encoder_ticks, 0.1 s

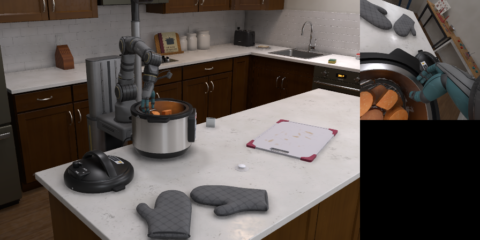R joints 8 7 -6 93 -19 66 58, 463 -135 231, -9 22 -97, 39 -89 -24, 33, tips 13 19 105, 17 64 105, 3 66 106. Torso joints 598. Base. Camera 1816 -1118 753, -72 61 -33, 65 76 0
2142,2129,1984,3106,1834,2804,2710,33,13,19,105,17,64,105,3,66,106,598,0,0,2048

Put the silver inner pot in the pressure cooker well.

2141,2128,1984,3104,1831,2809,2708,36,13,15,105,18,64,105,3,65,105,598,0,0,2048
